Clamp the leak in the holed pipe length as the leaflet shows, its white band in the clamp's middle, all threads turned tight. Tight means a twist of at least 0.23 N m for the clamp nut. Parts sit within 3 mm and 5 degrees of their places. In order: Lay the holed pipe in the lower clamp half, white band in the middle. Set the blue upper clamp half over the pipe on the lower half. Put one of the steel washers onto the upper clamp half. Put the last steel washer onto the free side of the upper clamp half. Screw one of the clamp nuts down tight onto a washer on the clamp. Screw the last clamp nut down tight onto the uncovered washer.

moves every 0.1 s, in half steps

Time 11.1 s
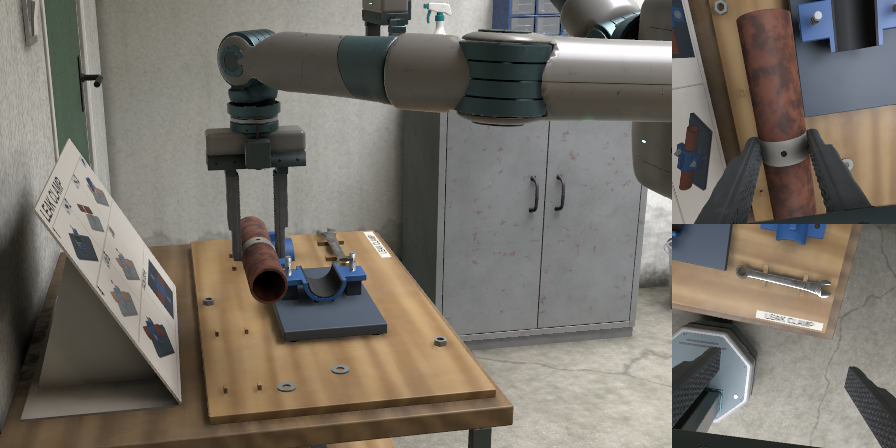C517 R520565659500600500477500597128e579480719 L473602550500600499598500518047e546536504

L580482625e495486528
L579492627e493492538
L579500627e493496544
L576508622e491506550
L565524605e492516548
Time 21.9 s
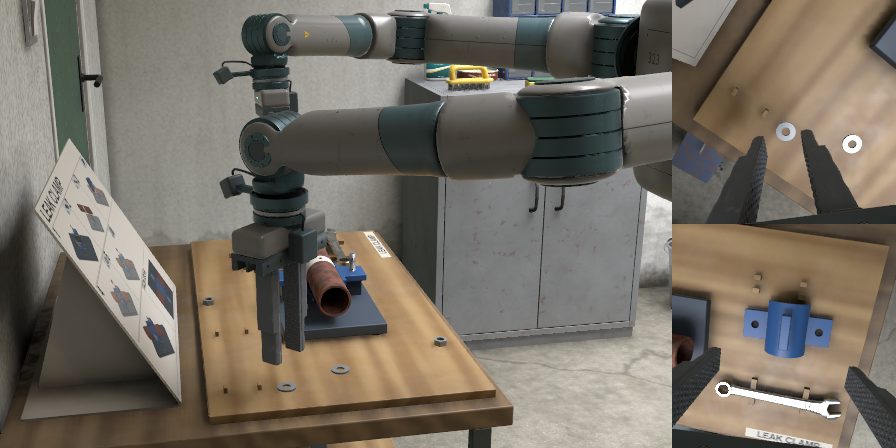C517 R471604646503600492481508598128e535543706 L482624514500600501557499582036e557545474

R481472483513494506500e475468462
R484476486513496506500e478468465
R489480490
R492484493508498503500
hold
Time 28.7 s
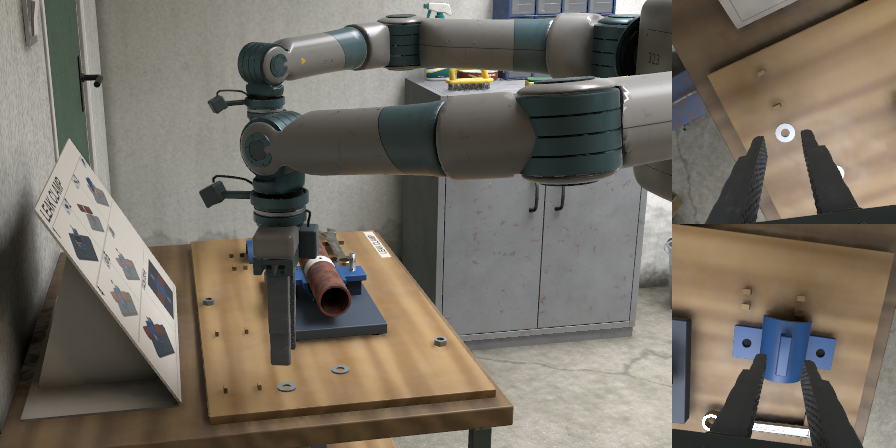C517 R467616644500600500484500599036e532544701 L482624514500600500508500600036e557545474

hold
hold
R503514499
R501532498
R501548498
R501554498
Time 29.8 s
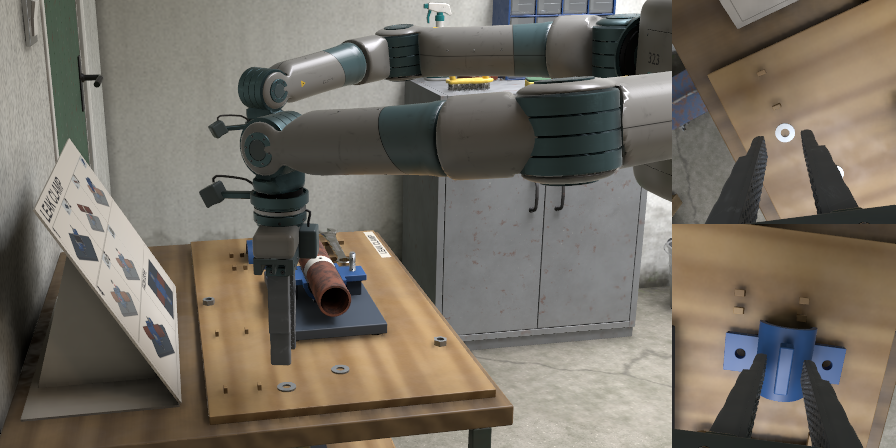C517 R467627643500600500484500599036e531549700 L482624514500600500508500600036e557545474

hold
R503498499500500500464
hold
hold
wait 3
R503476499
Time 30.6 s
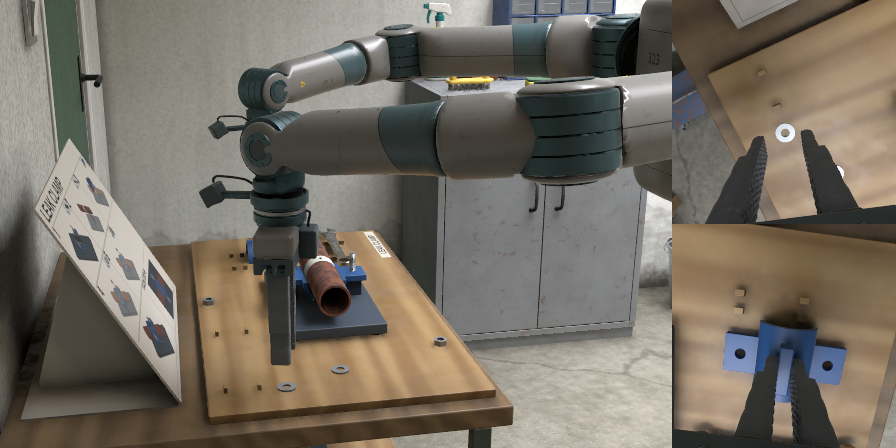C517 R467627643500600500484500599014e531550700 L482624514500600500508500600036e557545474

R503454499500504500500
R503428497502516501500
R504408495502530501500
R506398487502544501500e494454492 Le495506507
R509396480500550500500e492452487
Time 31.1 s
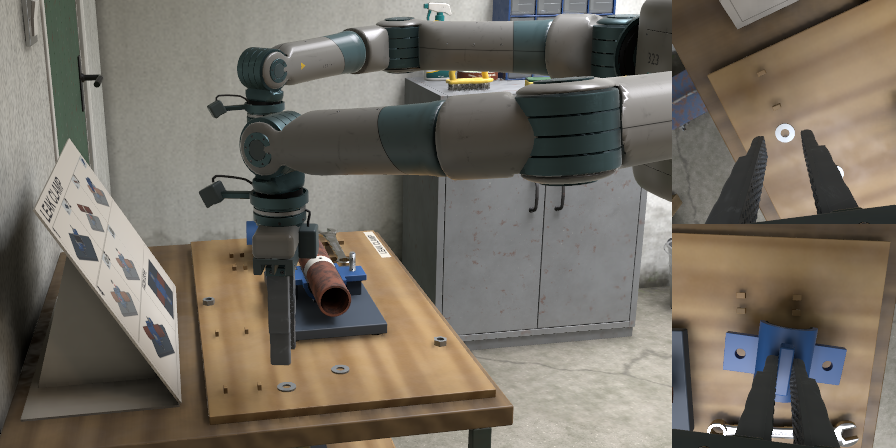C517 R467616643500600500496500600014e531545700 L481624514500600500508500600036e557545474

R514402467500554500500
R521412452500554500500
R526426437499554502500
R532440424500554500500
R536458415500556500500
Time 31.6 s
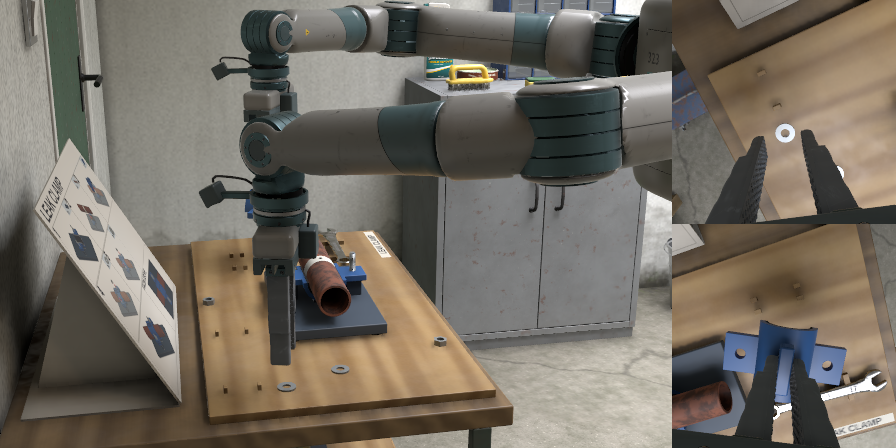C517 R471601634500600500531500595014e529537697 L481624514500600500508500600036e557545474

R537472411500556500500
R538484407500556500500
R541490406500554500500
R541492406500554500500
R541492406500554500500e474494440
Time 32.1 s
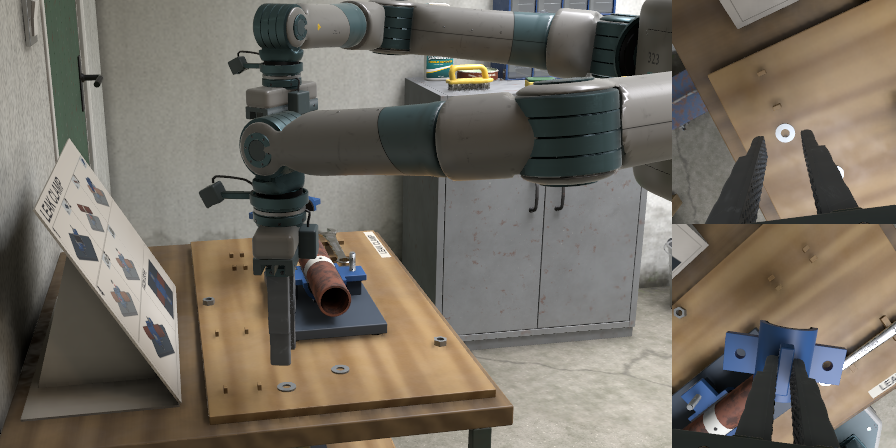C517 R477598618500600500563500578014e525536688 L481624514500600500508500600036e557545474

R541492406500556500500e475492438
R539494406500556500500e476488435
R540494408500556500500
R538496407499556502500
R538496407499556502500
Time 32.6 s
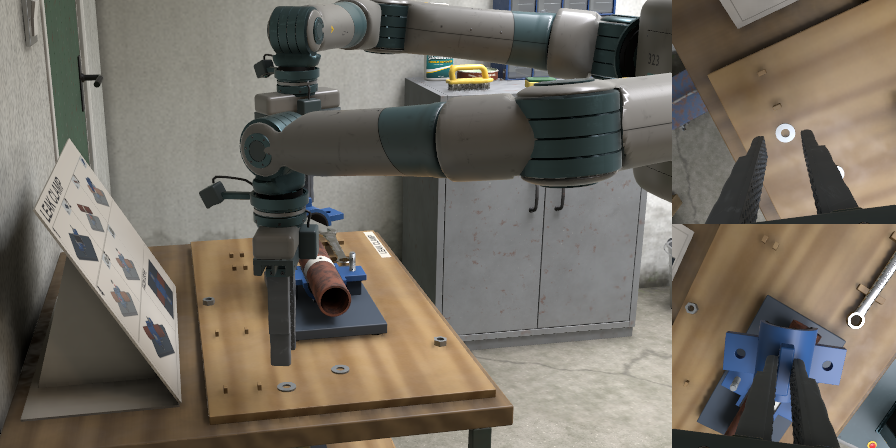C517 R484599600500600500586500551014e521534677 L481624514500600500508500600036e557545474

R538500407499554502500
R538506416500550500500
R534512427500544500500
R525520447500532500500
R516524465
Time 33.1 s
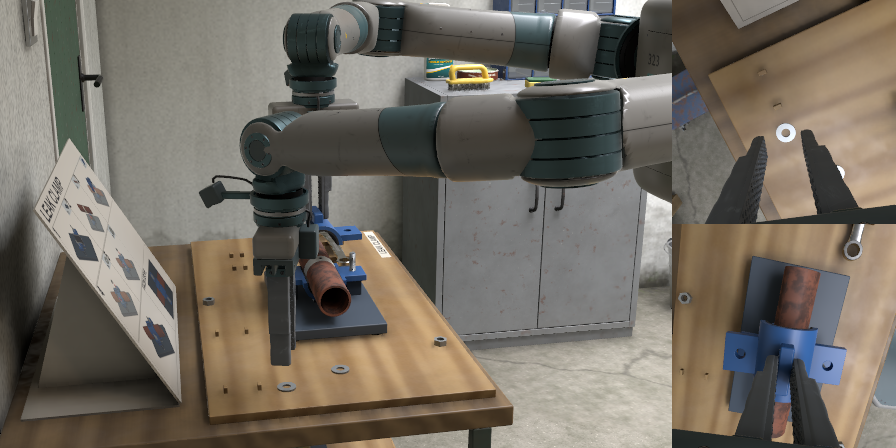C517 R490601585500600500598500521014e518534666 L481624513500600500508500600036e557545474

R511520481
hold
R505502498500502500500
hold
hold
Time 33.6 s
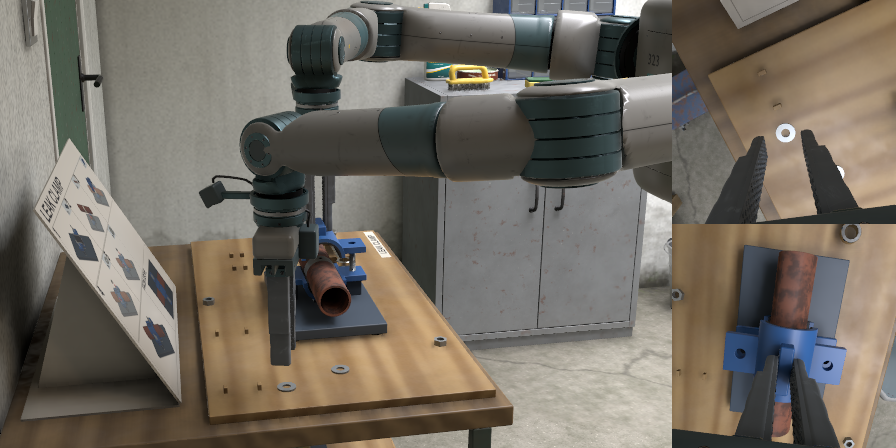C517 R491604582500600500599500517014e517536664 L481624514500600500508500600036e557545474

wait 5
R502494501
hold
hold
R504500501
R504508501
R504518499
R504524499500498500500
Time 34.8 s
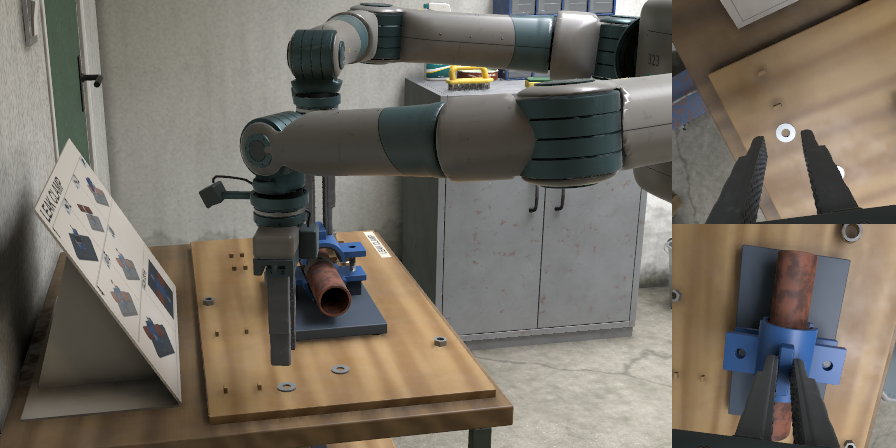C517 R491606583500600500599500517014e517537664 L482624514500600500508500600036e557545474

R504528499
R504528501
R502526501
R502520501
hold
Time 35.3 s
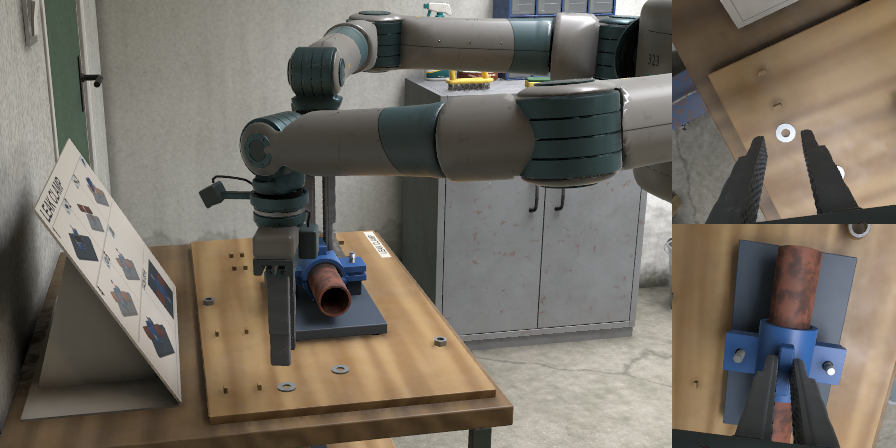C517 R491612583500600500598500518014e517540664 L481624514500600500508500600036e557545474

hold
hold
hold
R502500501500500500516
hold
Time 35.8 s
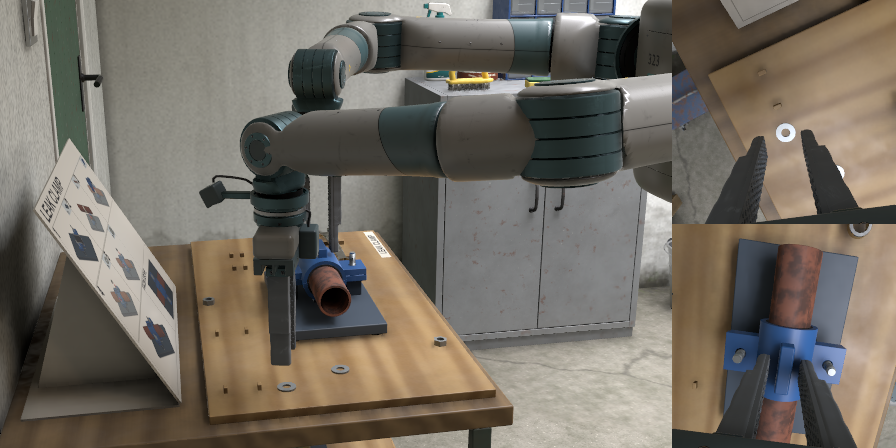C517 R491612583500600500598500518030e517541664 L482624513500600500508500600036e557545474

hold
hold
R502496501 L502502501
R501478503500498500500 L504516501
R497456509500494500500 L506532502
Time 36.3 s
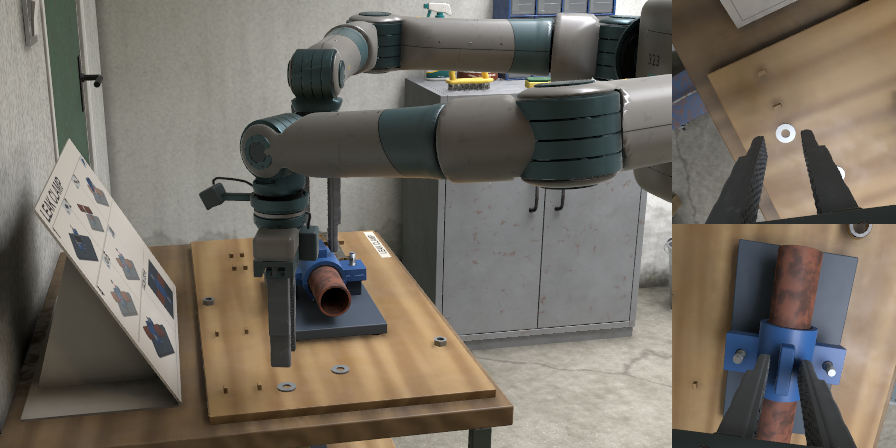C517 R491612583500600500598500518030e517541664 L482625514500600500508500600036e557546474

R480440533500482500500 L508548503
R459434562500470500500 L508556503
R439446591500458500500 L506550502
R427464612500452500500e518482563 L504538501
R420480622500450500500e518496563 L502522501
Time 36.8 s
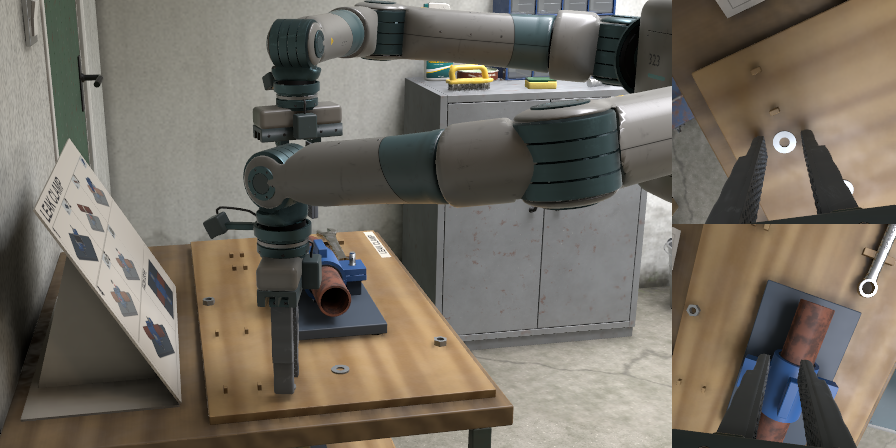C517 R482602596500600500592500539030e519536671 L482634514500600500508500600036e557551475

R418490628500450500500e518498559 L502512501500500500464
R416494627500450500500
R415498629500450500500
R416498627499448502500
R418498626501450503500
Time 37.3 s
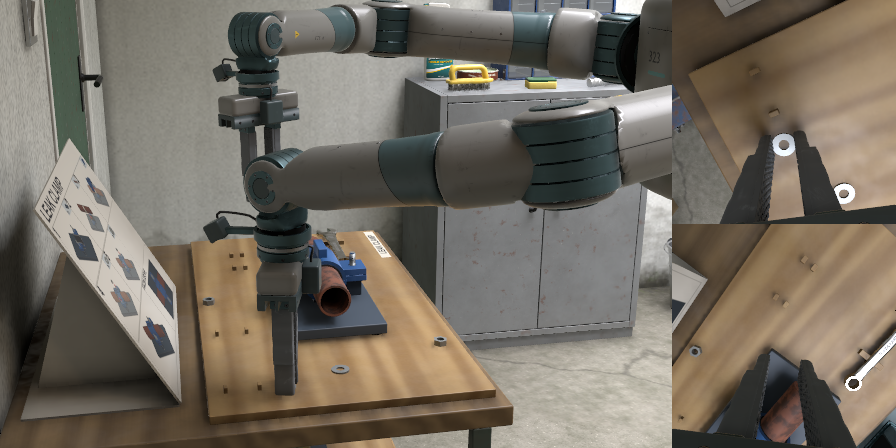C517 R466602620501600499575500567030e523536683 L482635514500600500508500600021e557551475

R424498616501454503500
R433498602501458503500
R447498581502466501500
R460498560502474501500
R477498536
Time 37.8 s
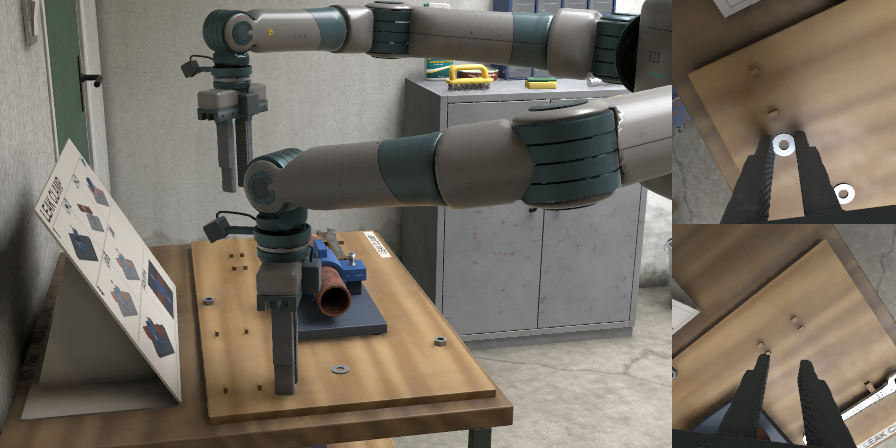C517 R454602637501600500556500583030e524537686 L482635514500600500508500600021e557551475

hold
hold
R501496503
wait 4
R503498497
hold
hold
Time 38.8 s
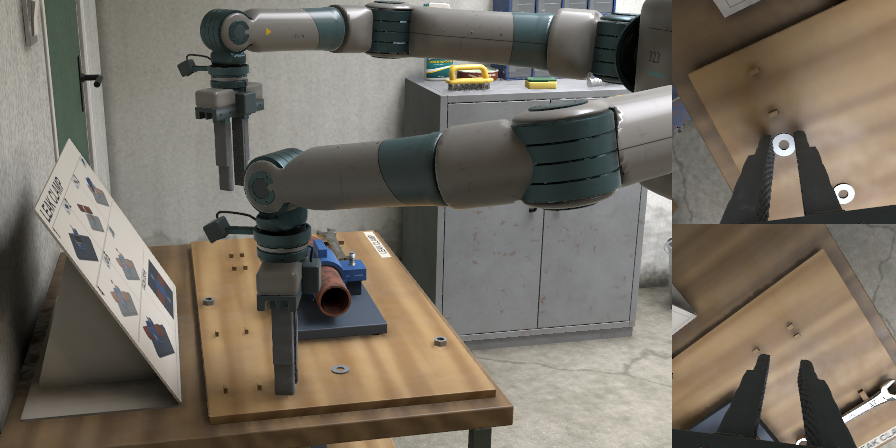C517 R453602639500600500555500584030e524537686 L482635514500600500508500600021e557551475

L503478499
L503454499
L503418499500496500500
L503390503500492500500
L503370516500490500500
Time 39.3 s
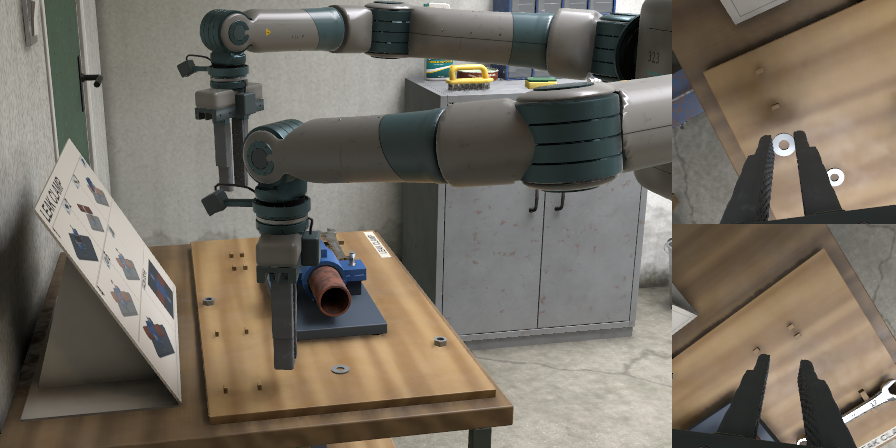C517 R453602639500600500555500584030e524537686 L482624514500600500506500600021e557547474

R503496499 L503364535500488500500
L502378566500488500500
L500402599500488500500
L499434625500488500500
L498462639500486500500
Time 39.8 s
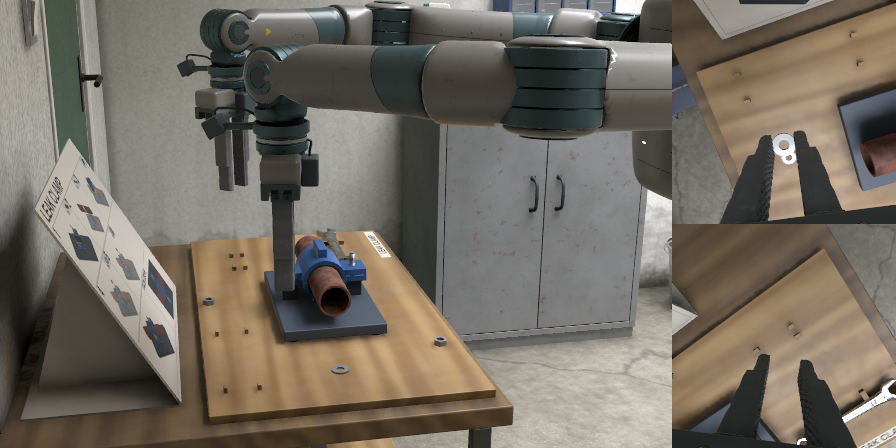C517 R453602639500600500555500584030e524537686 L482605529500600500498500600021e554535480

L498482647500486500500
L498490652502486501500
L498496654502488501500
L500498654502488501500
L498504652500488500500
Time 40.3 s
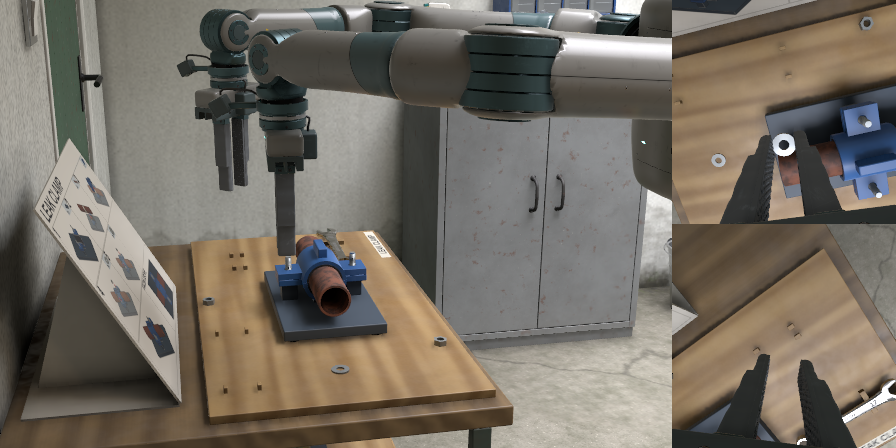C517 R453602639500600500555500584030e524537686 L481603558500600500490500599021e547534500

L498512645499488502500
L500526629499488502500
L500540604501490503500
L502546568502492501500
L502546537
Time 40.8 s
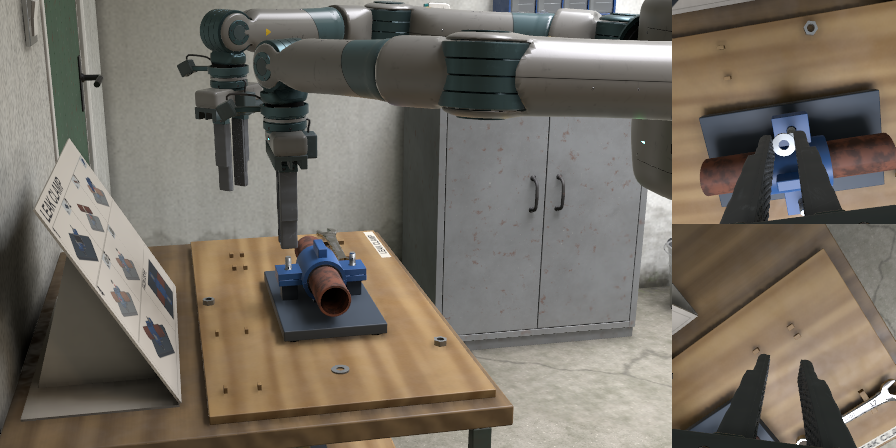C517 R453602639500600500555500584030e524537686 L480610579500600500483500598021e543537521

L503532516
hold
hold
hold
hold
L503506499
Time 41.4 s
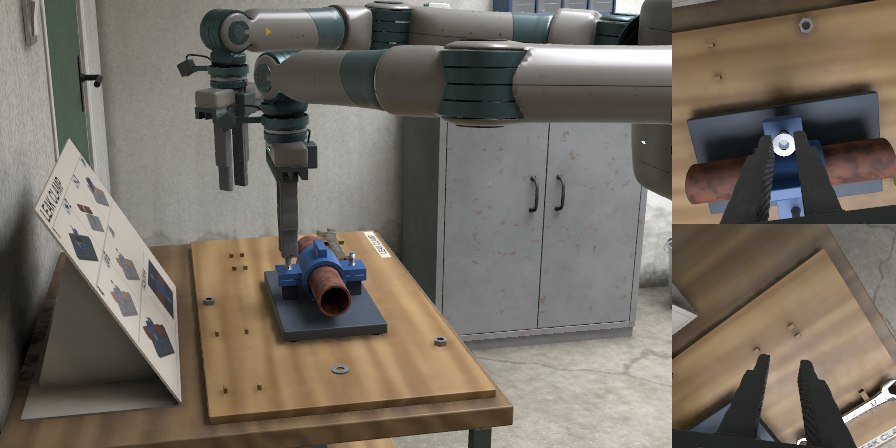C517 R453602639500600500555500584030e524537686 L480613581500600500482500598021e543540523

L503514499
L503524499
L503528499
L503526499
L503522499
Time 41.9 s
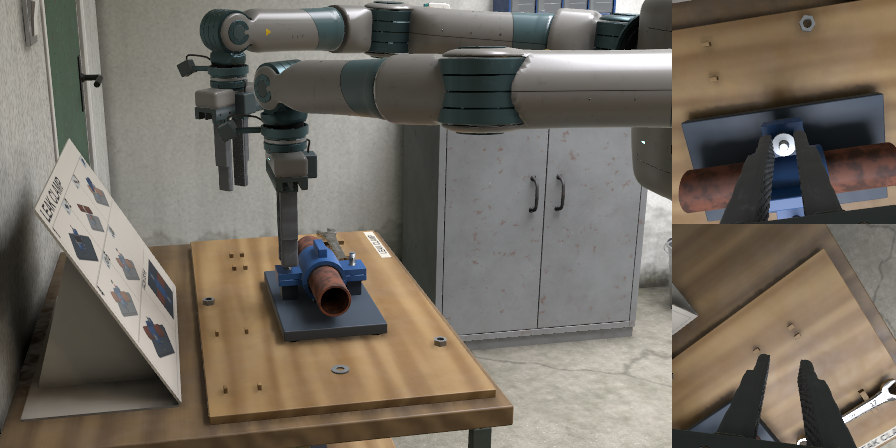C517 R453602639500600500555500584030e524537686 L480617581500600500482500598021e543542523

L503514499
hold
hold
hold
R502498482
R500498464
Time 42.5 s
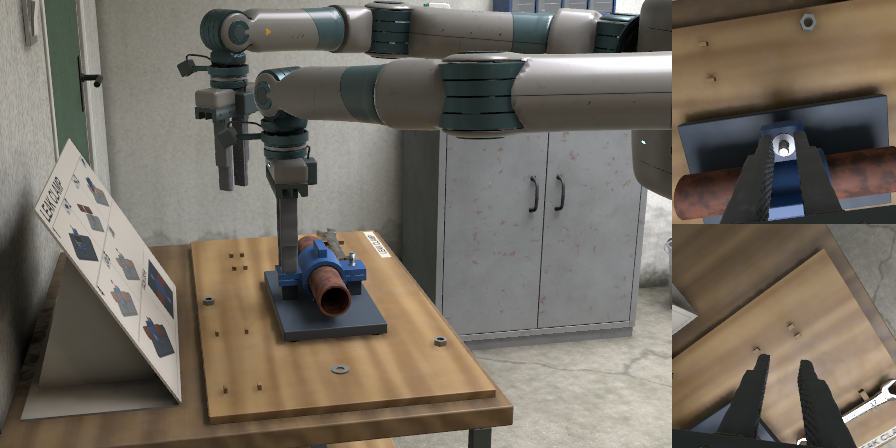C517 R453602639500600500555500584030e524537686 L480619581500600500482500598021e543544523

R496498439
R495498422
R493498415
R495496418
R496496431
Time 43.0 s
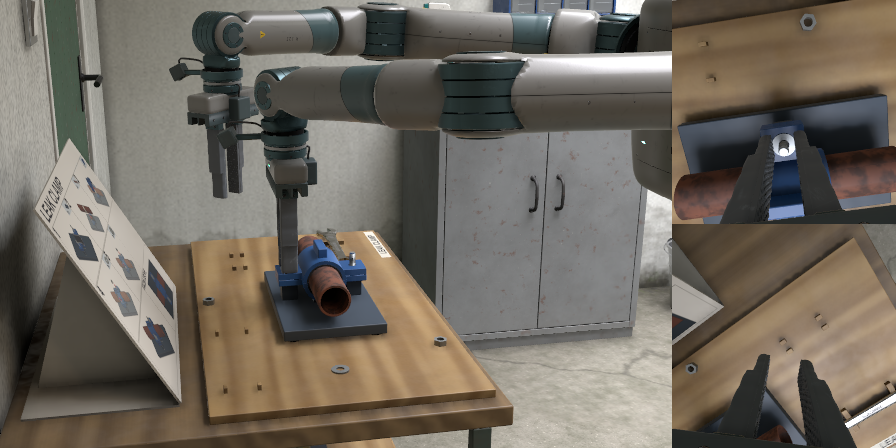C517 R451602626500600500555499584030e520537676 L480619581500600500482500598021e543544523

R497496446 L503498499500500500510
R499498466 L503498499500500500508
hold
hold
L504496499
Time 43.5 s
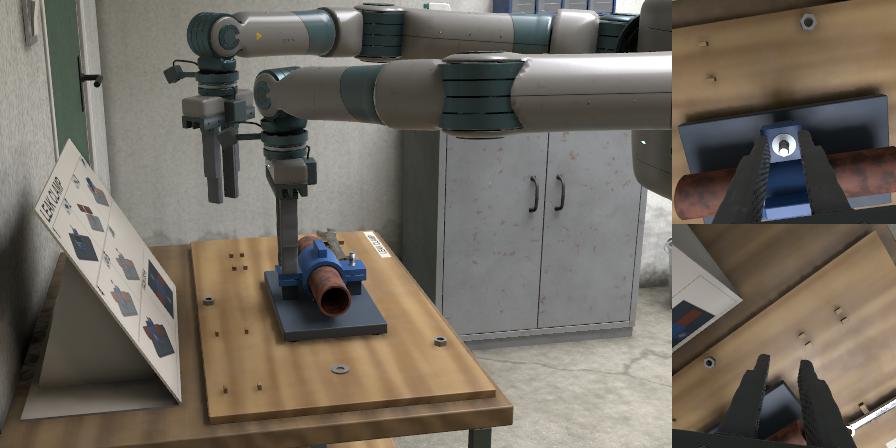C517 R451602619500600500555499584030e519537671 L480619581500600500482500598030e543544524

L505478498
L506456494499500502507
L510426478
L517408457
L526412424e510442421
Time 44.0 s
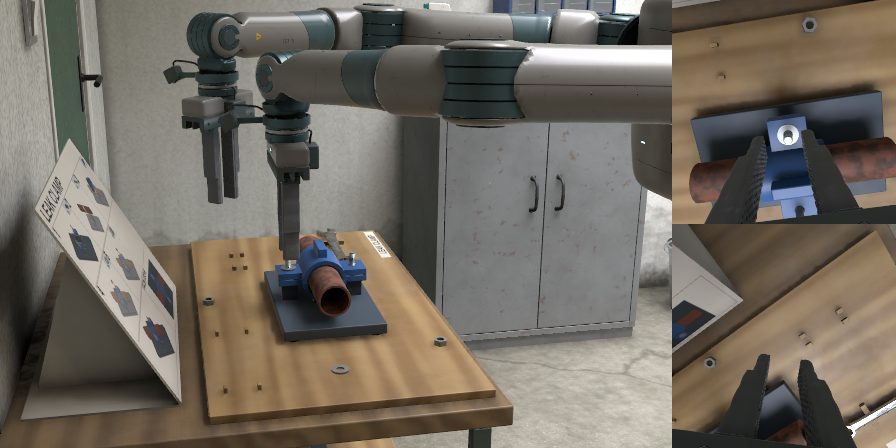C517 R451602619500600500555500584030e519537671 L481611579499600500482500598036e543538520

L538428395
L546454372
L550474361
L554488356
L554496356501500498500
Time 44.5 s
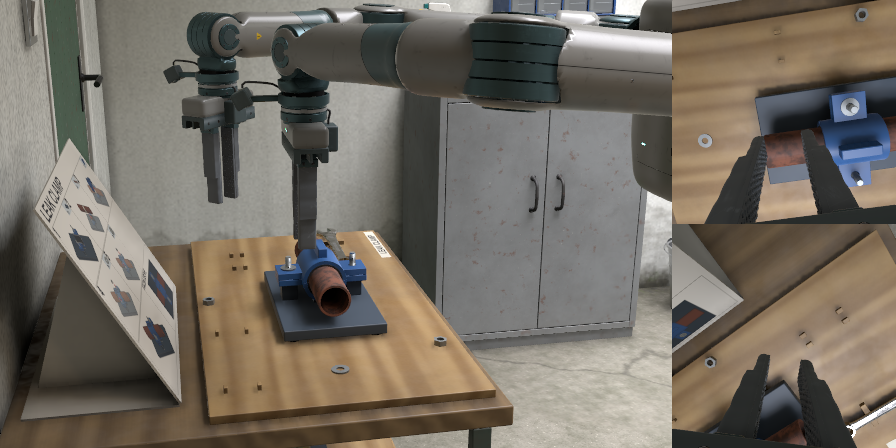C517 R451602619500600500555500584030e519538670 L487602559499600500482500598036e549531495

L553508358
L552524361
L548552375
L539578393
L528594425
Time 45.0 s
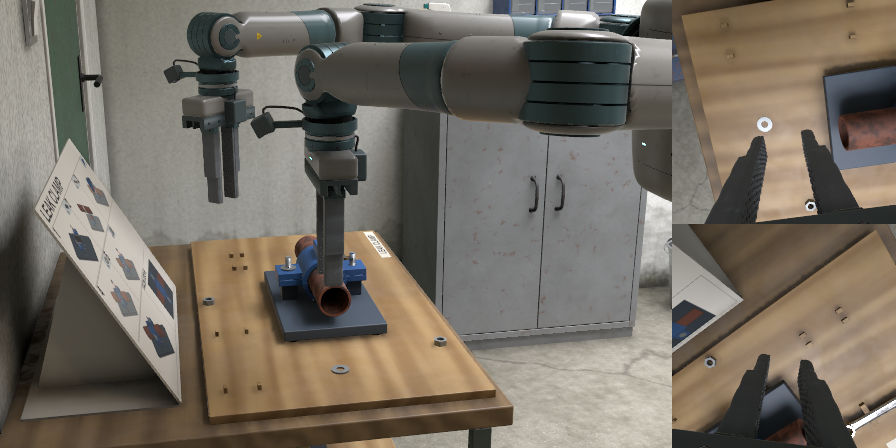C517 R451602619500600500555500584030e519538671 L497608532499600500482500598036e559534472

L518598453
L510584476
L507566492
L505540498
hold
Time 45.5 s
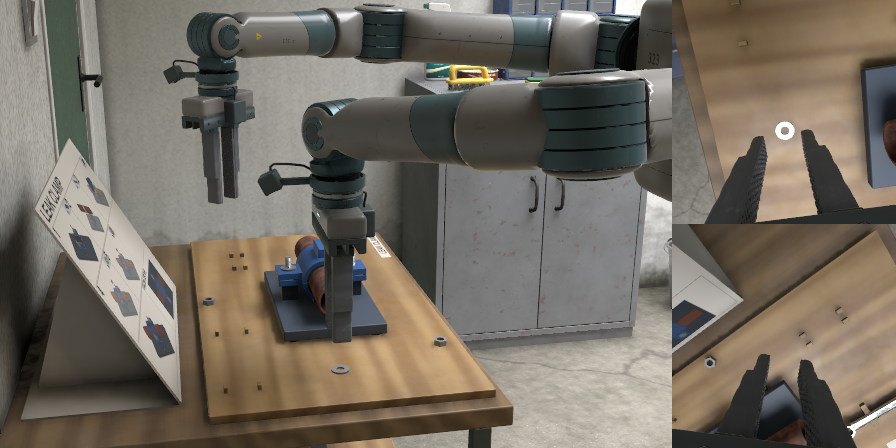C517 R451602619500600500555500584030e519538671 L499623526500600500482500598036e561543468

hold
hold
hold
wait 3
L500498500
hold
